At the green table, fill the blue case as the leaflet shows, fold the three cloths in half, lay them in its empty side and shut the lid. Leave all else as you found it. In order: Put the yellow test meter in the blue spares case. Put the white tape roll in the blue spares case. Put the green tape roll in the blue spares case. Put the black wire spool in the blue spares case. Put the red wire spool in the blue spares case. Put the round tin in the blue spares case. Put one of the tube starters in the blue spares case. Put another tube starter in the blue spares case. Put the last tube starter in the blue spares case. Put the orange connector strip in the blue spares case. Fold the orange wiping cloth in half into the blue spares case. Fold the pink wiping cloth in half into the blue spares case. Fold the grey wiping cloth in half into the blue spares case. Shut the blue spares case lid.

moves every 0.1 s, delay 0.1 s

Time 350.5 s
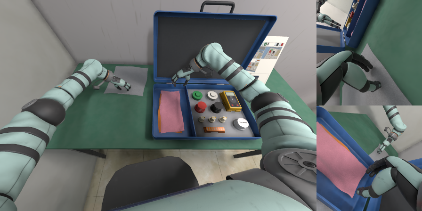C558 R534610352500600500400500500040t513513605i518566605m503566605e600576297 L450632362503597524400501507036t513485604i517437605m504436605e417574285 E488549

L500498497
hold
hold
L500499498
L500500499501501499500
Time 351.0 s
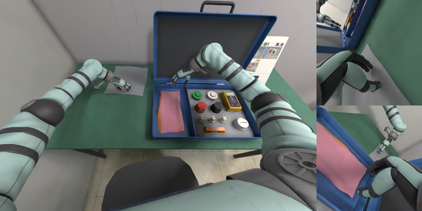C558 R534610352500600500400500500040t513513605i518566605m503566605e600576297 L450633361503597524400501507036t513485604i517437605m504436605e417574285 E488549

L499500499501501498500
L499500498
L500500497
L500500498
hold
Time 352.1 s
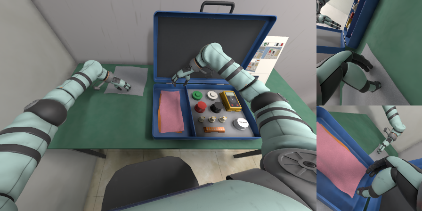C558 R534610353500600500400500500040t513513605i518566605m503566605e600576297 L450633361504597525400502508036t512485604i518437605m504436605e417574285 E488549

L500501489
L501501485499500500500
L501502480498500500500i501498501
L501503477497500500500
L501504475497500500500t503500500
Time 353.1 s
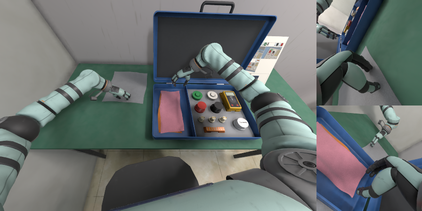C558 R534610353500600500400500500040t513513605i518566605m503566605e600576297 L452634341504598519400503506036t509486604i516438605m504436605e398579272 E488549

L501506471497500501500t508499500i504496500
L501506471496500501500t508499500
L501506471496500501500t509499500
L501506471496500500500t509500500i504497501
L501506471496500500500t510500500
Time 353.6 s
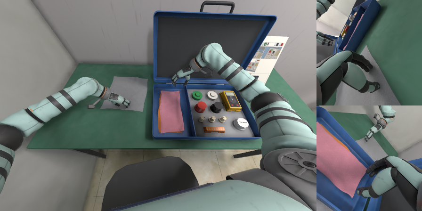C558 R534610353500600500400500500040t513513605i518566605m503566605e599576297 L452634328503599515400502504036t510485604i518437605m504436605e390578264 E488549

L501505471496500500500
L501505471496500500500t510500500i503497501
L501505472496500501500t509500501
L501505471t509500501
L502504471497500500500i502497501
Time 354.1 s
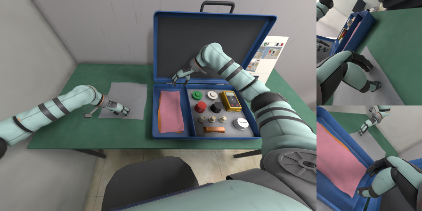C558 R534610353500600500400500500040t513513605i518566605m503566605e600576297 L453633315502599510400502503036t513485604i519436605m504436605e384577258 E488549

L502504471496500500500
L501504472496500500500i501497501
L501504472496500500500
L501503471496499500500t507501500i500497500
L502503472
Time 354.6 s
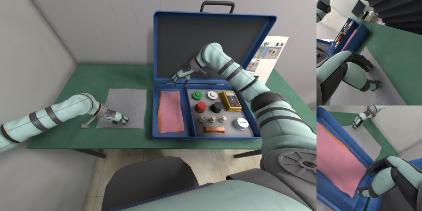C558 R534610353500600500400500500040t513513605i518566605m503566605e600576297 L454633301502600505400502502036t514484605i519436606m504436605e380576252 E488549

L502503474497500500500
L501502475497500500500t505502500
L501502478497499500500i500498500
L501502482t504502500
L500502487498500500500
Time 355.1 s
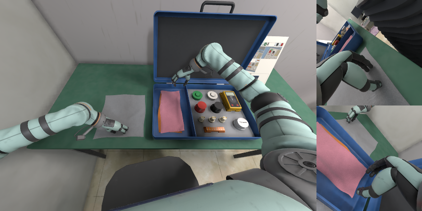C558 R534610353500600500400500500040t513513605i518566605m503566605e600576297 L455633291501600502400501501036t515485604i518436606m504436605e377575247 E488549

L500501490t503502500
hold
L500501496t502502500
Li500499499
Lt501502500
hold
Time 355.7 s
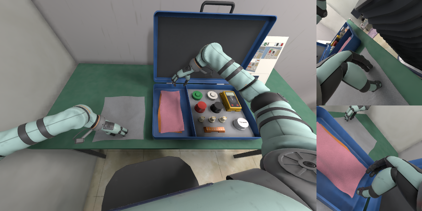C558 R534610353500600500400500500040t513513605i518566605m503566605e600576297 L455634288501600501400501501037t514485604i518435605m504436605e376574246 E488549

R496499498 Lt500501500i500499500
R489499498 L500501498t500495500i500503500m500501500
R478499497 Lt500491499i500506500m500503500
R465499495 Lt500488498i500507499m500504499
R456500494
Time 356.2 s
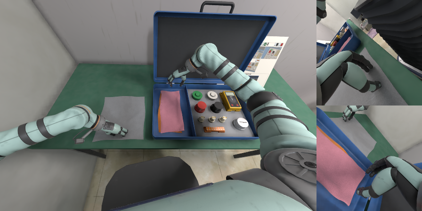C558 R525610352501600500400501500040t513513605i518566605m503566605e595577300 L455634288501600501400501501032t513483604i518440605m504438605e376574246 E488549

R453500494 Lt500493499i500502500m500502500
R452500493 Lt500497500
R452500493501501501500e465507510 Lt500499501i500499501
R453500494e464507509
R454501494 Lt500499500
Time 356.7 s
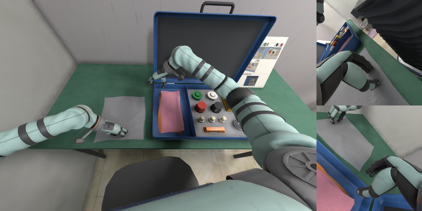C558 R498611349500600500400500501040t513513605i518566605m503566605e577580307 L455634288501600500400501501027t513480604i518441605m504440605e377575246 E488549

R457505494 Lt500499500m500501500
R460507495
R462509495500499501500
R464510495 Lt500500501
R465511495
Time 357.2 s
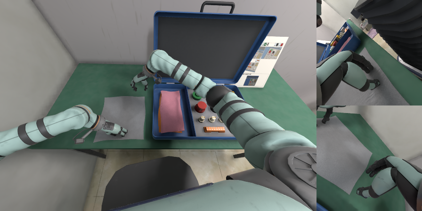C558 R475616347500600499400500500040t513513605i518566605m503566605e558581309 L455634288501600500400501501026t513480604i518441605m504441605e377574246 E488549

R466512495501499500500
R466512496
R467511496
R472512496501499501500
R480511497 Lm500501500
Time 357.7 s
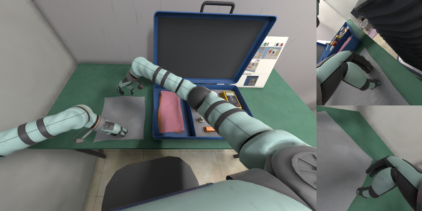C558 R457623345500600500400500498040t513513605i518566605m503566605e540581307 L455633288501600500400501501026t513480605i518441605m504441605e377574246 E488549

R488511498
R495511499
R499511500 Lt500500499
R500511499
R501509499
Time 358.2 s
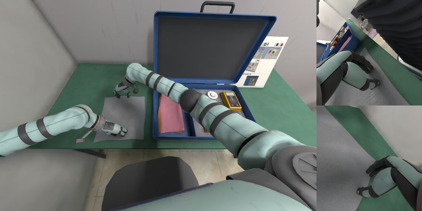C558 R453630344500600500400500498040t513513605i518566605m503566605e535582304 L455634288501600500400501501026t513480604i518441605m504442605e377574246 E488549

R502506500 Lt500499500
R501502499
hold
hold
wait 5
R503498500
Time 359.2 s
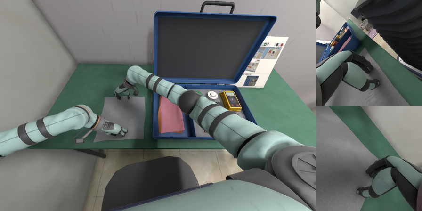C558 R453633344500600500400500498040t513513605i518566605m503566605e534583304 L455634288501600500400501501026t513480604i518441605m504442605e377574246 E488549

hold
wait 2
R501499499
R502500499
R502501499
R501501499
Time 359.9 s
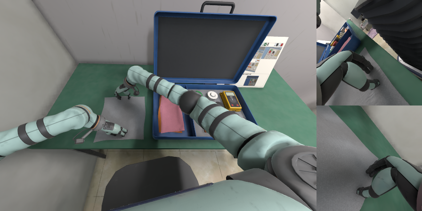C558 R453633345500600500400500498040t513513605i518566605m503566605e535583304 L455634288501600500400501501026t513480604i518441605m504442605e377574246 E488549

R501501499
R501501499
R501502499
R501503499
Rt500501499
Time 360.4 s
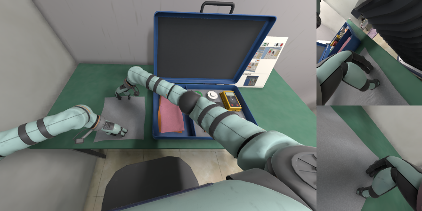C558 R453634345500600501400500498040t513512605i518565605m503565605e534583304 L455634289501600501400501501026t513480604i518441605m504442605e377575247 E488549

R502502499
hold
hold
hold
R501502499m500500501
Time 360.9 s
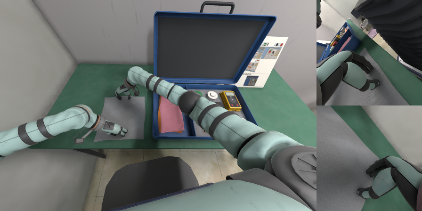C558 R453634345499600501400499498040t513512604i518565605m503565605e534584304 L455634289501600501400501501026t513480604i518441605m504442605e377575247 E488549

hold
Rt500502501m500501501
hold
Ri500501500
hold
Rt500506500i500494500m500495500 L502501499t500495500i500503500m500501500
Rt500511500i500488500m500489500 L504501499t501490498i500506499m500503499
R501502499t500513500i500488500m500488500 L505501500t501484496i500510498m500505499
Rt500506499i500499499m500497499 L506501500t502482495
Rt501513497i500495498m501493498 L506500499i500506499m500504500
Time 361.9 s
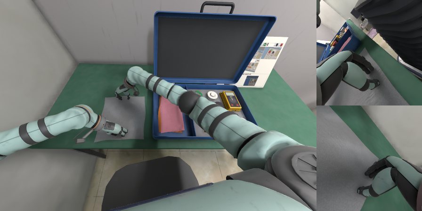C558 R453633345499600501400499498027t512519605i518555605m503561606e534583304 L456634289501600501400501501015t513474603i518448604m504445604e378575248 E488549

R503502500t502519494i500491497m501491497 L506499499t501490497i500504499
L505500499m500503499
R499501499t501514496 Lt500495499i500503499m500503499
Rm500497500 L501501499
R501500499i499497499 Lm500502500
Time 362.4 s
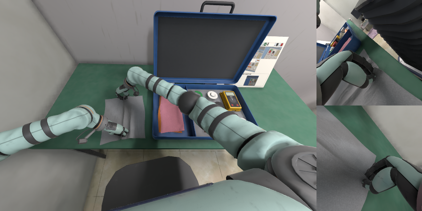C558 R453634345500600500400500498003t514535601i518548603m504552603e534583303 L458634288501600500400501501001t514464600i518451603m504449603e378576248 E488549

Rt500504499i499496499m500498500 Lt500498500
R502501499 Lt500499501i499503500
R501502499m500498500 Lt500500501i500502500m500500501
Rt500502500i500497500 Lt499502501i500501500
Rt500500501i500499501m500500501 Lt499503502i500501500
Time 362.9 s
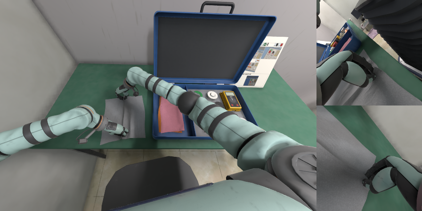C558 R452634345499600501400499498001t514535601i517548603m504550603e533583303 L458634288501600501400501501001t514464601i518450604m504450604e378576248 E488549

Rt500499501 Lt499504502i500500501
Rt500498501i501501501 L501502500t499504502i500499501m500499501
Rt500497501m500501501
Ri501502501 Lt500502501m500500501
Rt500501500i500500501m500500501 Lt500504501i500497501m500499501
Rt500506498i500497499m500498500 L500501500t500508501i500493501m500494501
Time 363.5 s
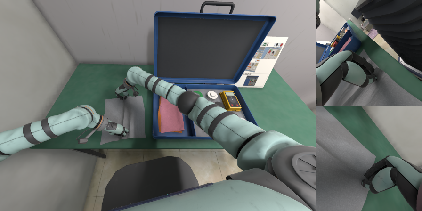C558 R452634345499600501400499498003t514533602i518547604m504549604e533583303 L458634289501600500400501501004t513468603i518451604m504450605e378576248 E488549

Rt501510497i500494498m500497499 L500500500t499514501i500488501m500489501
Rm500497499 L501498500500500501500t500514501i500487501m500488501
L501497500t500514501i500488501m500489500
Rt500510497i499494498m500498500 L501496501499500501500i500492500m500493500
Rt500510496 L501496501t500503500i500498500m500498500
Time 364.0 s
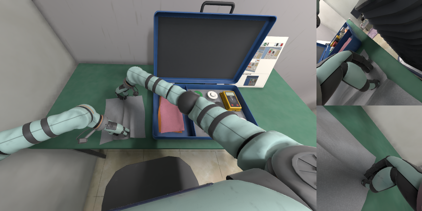C558 R452634345499600500400499498001t514534603i518546604m504547604e533583303 L458633289500600500400500501034t513484604i518437606m504437605e378575249 E488549

Ri499493497m500497499 L501496502i500501500m500501500
Rt501511496 L500497503t500499500
L500498503
L501499502
L501499501
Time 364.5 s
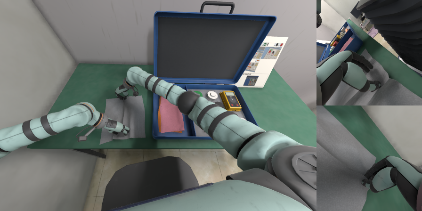C558 R452634345499600500400499498000t513534603i517547604m504547604e533583303 L458632290500600500400500501034t513484604i518438605m504437605e378575250 E488549

L501499501
hold
hold
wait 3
L501500501
hold
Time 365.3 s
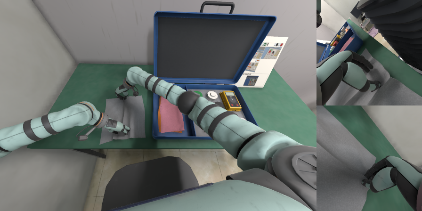C558 R452634345499600500400499498000t513534603i517547604m504547604e533583303 L458632291500600500400500501034t513484604i518438605m504437605e379575250 E488549

hold
L501499500
L501500500
L500501500501499500500
L500502500
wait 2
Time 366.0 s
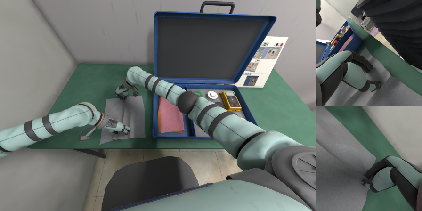C558 R452634345499600500400499498000t513534603i517547604m504547604e533583303 L458634291500600500400500501033t513484604i518438605m504437605e379576250 E488549

L501500500
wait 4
L501501500
hold
L500500500500500500500
hold
Lt499499500
hold
hold
L501501500t500496500i500505500m500504500
Lt500495500m500505500
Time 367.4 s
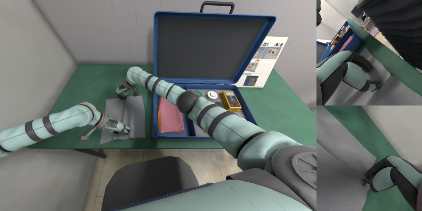C558 R452634345499600500400499498000t513534603i517547604m504547604e533583303 L458634291501600500400501500033t513484605i518438605m504438605e379576250 E488549

Li500505500m500505500
Lt500495500i500507500m500505500
Lt500495500m500504500
Lt500495500i500502499
Lt500495499i500507498
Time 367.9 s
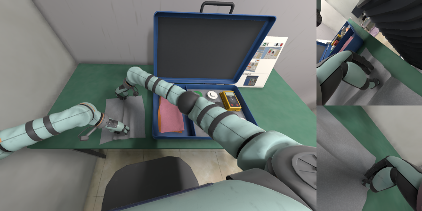C558 R452634345499600500400499498000t513534603i517547604m504547604e533583303 L458633291501600500400501500021t513477605i518440606m504445605e379576250 E488549

Lt501489497i499512497m500504499
Lt501484495i499515496m500505498
Lm500505498
Lt501492498i500505499
Lt500501500i500500501m500501500
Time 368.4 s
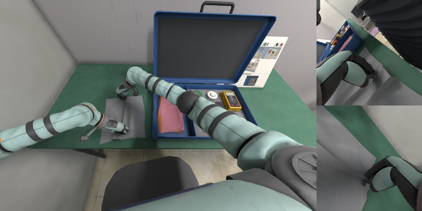C558 R452634345499600500400499498000t513534603i517547604m504547604e533583303 L458634291501600500400501501000t514464601i517454602m504451603e379576250 E488549

L501500499t500504502i500499502m500500501
Lt500505502i500498501
L501501499t500504502
Lt500503501i501497501
L502501499t499504501m500499501
Li500497501
Lt500504501
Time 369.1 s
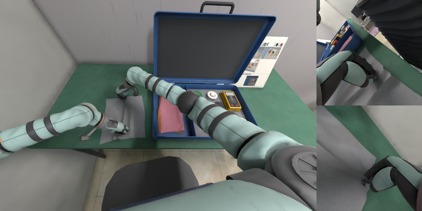C558 R452634345499600500400499498000t513534603i517547604m504547604e533583303 L459634291500600501400500500002t513468603i518454603m504452604e379576250 E488549

hold
Lt500504502i500496502
Lm500498501
hold
Lt500504501i500497501m500499501
L500501500m500500501
L500499500
L500497500499500500500
L500495501
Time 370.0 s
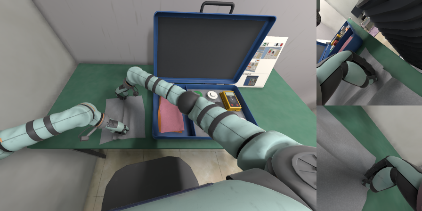C558 R452634345499600500400499498000t513534603i517547604m504547604e533583303 L458633291501600500400501501007t513471604i517451605m504451605e379576250 E488549

L499494501t500502501i501497501m500498500
L500494500500501500500t500504501i501495501m500495500
Lt500503500
L500498500m500497500
hold
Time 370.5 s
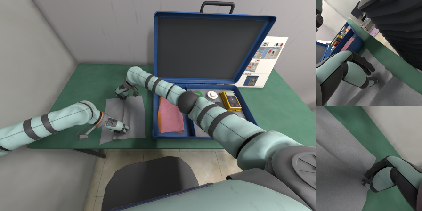C558 R452634345499600500400499498000t513534603i517547604m504547604e533583303 L458632291501600500400501502015t513475604i518446606m504446605e379575250 E488549

hold
R501499499
hold
hold
R502499499
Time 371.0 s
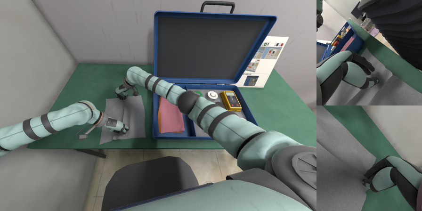C558 R452634344500600500400500498000t513535603i517547604m504547604e533583303 L458632291501600500400501502016t513475604i518446606m504446605e379574250 E488549

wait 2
Ri500492497 Lt500504500i500497499m500496500
L500498500t500510500i500491499m500491500
L500498501t500514500i500487500m500487500
L500498501
L500497501
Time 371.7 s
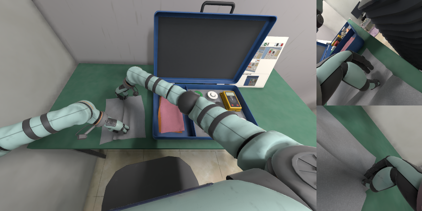C558 R452634344500600500400500498000t514535603i517547604m504547604e533583303 L458631291501600500400501501036t513485604i518436605m504436605e379574250 E488549

L499497502
hold
L500499501
L500500500
L500500500
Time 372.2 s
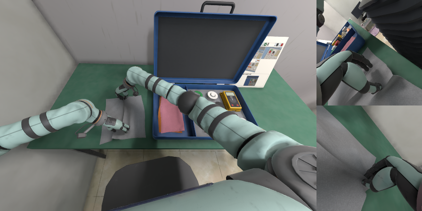C558 R452634344500600500400500498000t514535603i517547604m504547604e533583303 L457631292501600500400501502044t513489604i518433606m504433605e379574250 E488549

L501500500
L501500499
L501500499
hold
hold
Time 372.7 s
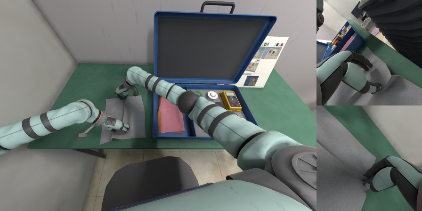C558 R452634344500600500400500498000t514535603i517547604m504547604e533583303 L457632292501600500400501502044t513489604i518433606m504433605e379574250 E488549

L501498500
L501498502
L501497504501499500500
L502497505
L502497506
L501498507
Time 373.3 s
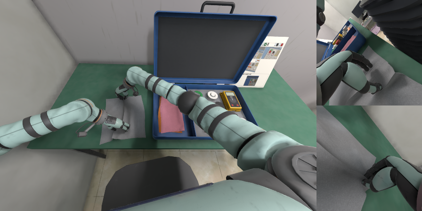C558 R452634344500600500400500498000t514535603i517547604m504547604e533583303 L457631295501600500400501501044t513489604i518433606m504433605e379574252 E488549

L501499507
L501499506
L501500504
L501501503
L501502502
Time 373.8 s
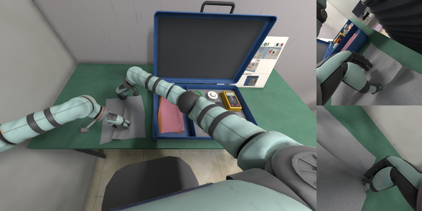C558 R452634344500600500400500498000t514535603i517547604m504547604e533583303 L457631298501600500400501501044t513489604i518433606m504433605e381575253 E488549

L501502500
L500501499
L500500500
L501500500
hold
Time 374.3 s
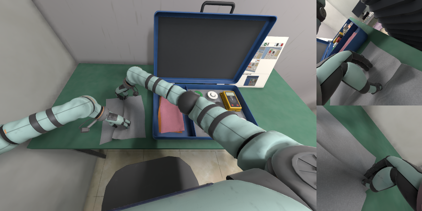C558 R452634344500600500400500498000t514535603i517547604m504547604e533583303 L457633299501600500400501501044t513489604i518433606m504433605e381576253 E488549

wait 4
L501499499
L501500499
L501501499
hold
hold
